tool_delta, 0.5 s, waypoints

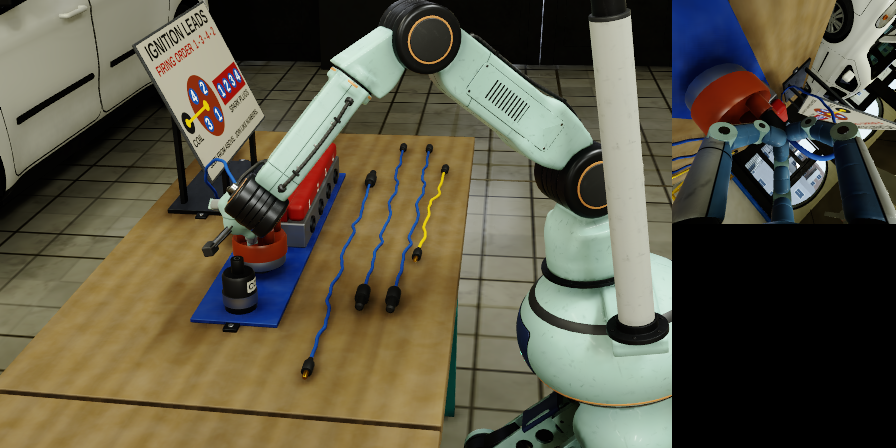R -189 639 1448, -21 43 88, -25 -89 37, 2, tips 0 -6 128, 9 4 134, -10 2 134. Base. Camera 770, -1 42 91, 100 3 0

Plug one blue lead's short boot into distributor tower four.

R501492505500500499499t500505497i480490484m521492483 B500500500
